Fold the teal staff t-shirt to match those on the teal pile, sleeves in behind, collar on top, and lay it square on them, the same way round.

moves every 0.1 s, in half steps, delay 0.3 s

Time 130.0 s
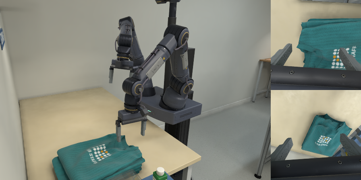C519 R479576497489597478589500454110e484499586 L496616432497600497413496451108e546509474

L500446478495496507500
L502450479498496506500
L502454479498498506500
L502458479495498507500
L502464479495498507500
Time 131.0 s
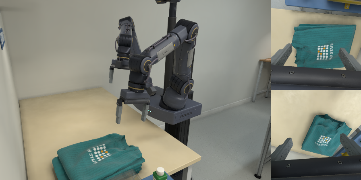C519 R479576497489597478589500454110e484499586 L496591421485598490416482448108e557505478

L501498503
hold
hold
hold
hold
L499498504
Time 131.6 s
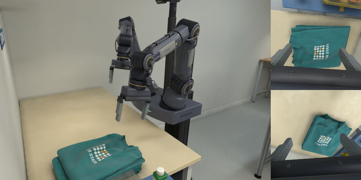C519 R479576497489597478589500454110e484499586 L496588418483598489418479447108e558504478

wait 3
L497510507501500498500
L493524512501498496500
L490534515502498494500
L490538515504498495500
L490544515504498495500
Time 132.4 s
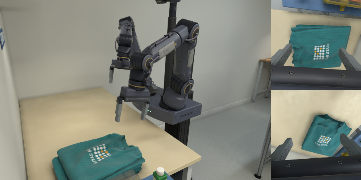C519 R479576497489597478589500454110e484499586 L495589419484598489417480447108e557505478

L490546515504498495497
L489552517504498495507e462514492
L489554517504498495500e461516491
L487554516502498494500e464518488
L489556517502498494500
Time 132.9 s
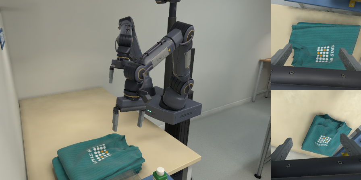C519 R479576497489597478589500454110e484499586 L492601422489599492418486445107e551507475

L490558515504498495500
L492558514504498495497
L493556512504498495507
L493556512502498494505
L494554510502498494500
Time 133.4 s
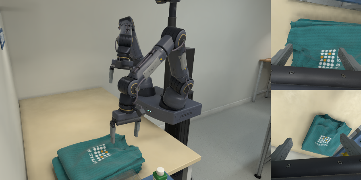C519 R479576497489597478589500454110e484499586 L489616426494600496418492443105e542512472

L496550509504498495500
L497548507504498495500
L499544504501498496500
L499540504501498498500
L500534504
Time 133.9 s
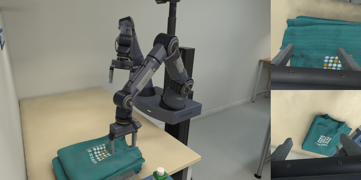C519 R479576497489597478589500454110e484499586 L488631428499600499419498441100e534519468

L500530504
L501526503
L502514501500502500500
L503504499500504500500
L503498497500506500500
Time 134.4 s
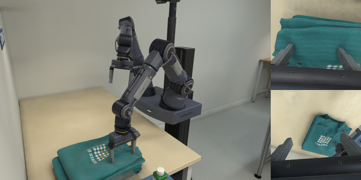C519 R479576497489597478589500454110e484499586 L487641429500600500420500440100e529525465

L504498495500508500500
L507498494500508500500
L507498494500508500500
L507498494499510502500
L507498494499510502500
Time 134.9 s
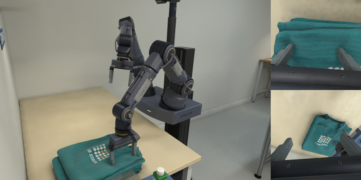C519 R479576497489597478589500454110e484499586 L488642428500600500417500444100e529527463

L507498494500508500500
L504498495498508499500
L504498495498506499500
L505498498500504500500
hold
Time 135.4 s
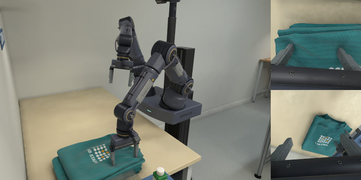C519 R479576497489597478589500454110e484499586 L489642425500600500413500451100e531527462

L501500503500502500500
L499498502
hold
hold
L501486503499498502500
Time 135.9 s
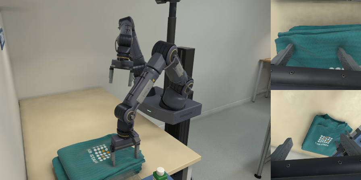C519 R479576497489597478589500454110e484499586 L490642425500600500411500454100e532527461

L501470503499498504504
L499454502496498505500
L500446500496498505500
L502442501496498505500
L502438501498498506500
L502432501498498506500e525466525
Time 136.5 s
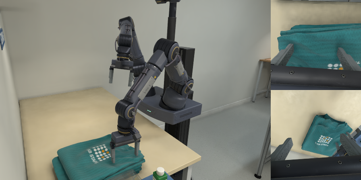C519 R479576497489597478589500454110e484499586 L490637425498600499412497453100e534524463

L504428500496498505500
L504428500496498505500
L507426498496498505504
L508428497498498506500
L510428497498498506500
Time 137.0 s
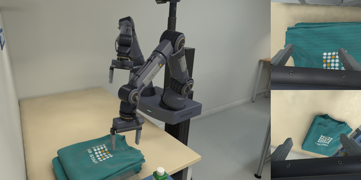C519 R479576497489597478589500454110e484499586 L490621424493600495413492452104e541515469

L510430497496498505500
L510434497496498505500
L512438496497498503500
L513442494499498504500
L513446494498498506500
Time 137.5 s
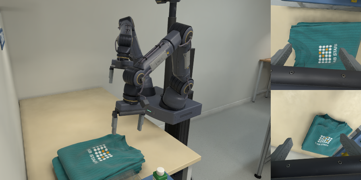C519 R479576497489597478589500454110e484499586 L492602423488599492414486450108e551508475

L514454497496498505500
L512458496496498505500
L512460496496498505500
L510466495498498506500
L510472497498498506500
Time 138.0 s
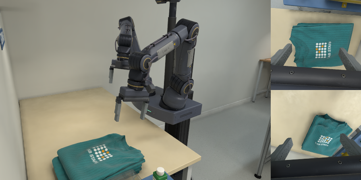C519 R479576497489597478589500454110e484499586 L495588421484598489416481449108e558504479

L507482498497498503500
L504490501
hold
hold
hold
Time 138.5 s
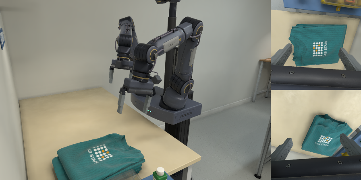C519 R479576497489597478589500454110e484499586 L498580420480597487418476448108e563502481

hold
hold
hold
hold
hold
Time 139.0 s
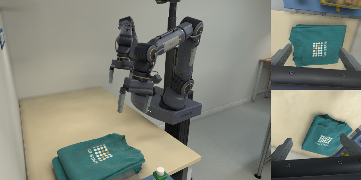C519 R479576497489597478589500454110e484499586 L498580420480597486418476448108e563502482

hold
hold
hold
hold
hold
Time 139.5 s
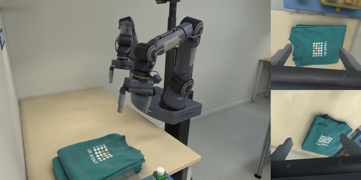C519 R479576497489597478589500454110e484499586 L498580420480597486418476448108e563502482

done
